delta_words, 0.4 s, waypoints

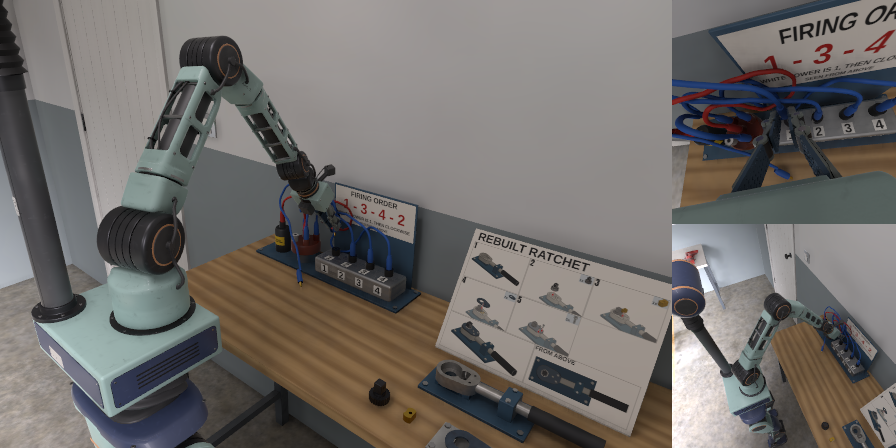R -4 567 1317, 35 78 52, 83 0 -55, 14. Base. Camera 737, 0 40 92, 100 -1 0

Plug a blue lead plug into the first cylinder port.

R right 4 down 25 away 4 tipaway 1 tipright 1 close 14 B500500500
